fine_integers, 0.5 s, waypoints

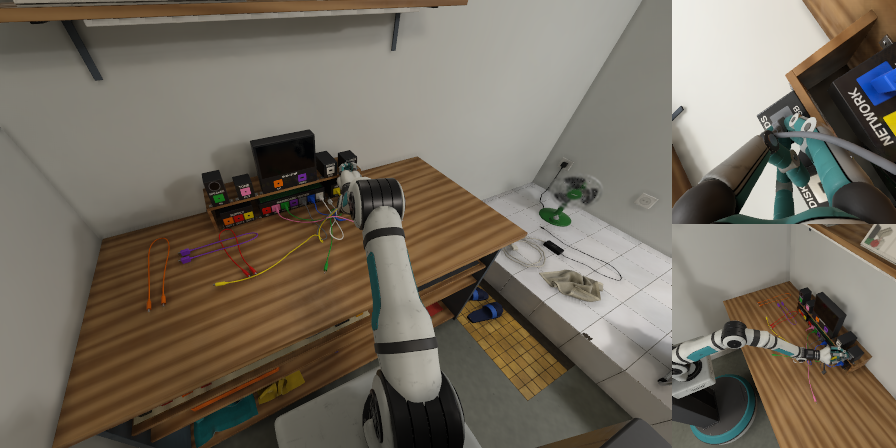R 892 -307 149, 88 -48 1, 48 88 1, 22, tips 0 28 100, 10 0 148, 7 12 147, -8 12 147, -10 -2 149. Base. Camera 17 152 735, 67 -30 -68, -41 -91 0
89156,-30655,14861,3950,15286,-3866,2189,0,2787,9954,1022,-34,14836,720,1249,14703,-823,1200,14687,-1012,-196,14879,0,0,0

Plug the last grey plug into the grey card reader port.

89880,-30773,14974,3940,15287,-3836,2148,0,2767,9896,-695,359,13833,1050,1039,14613,-763,1121,14655,534,94,14033,4,3,-1
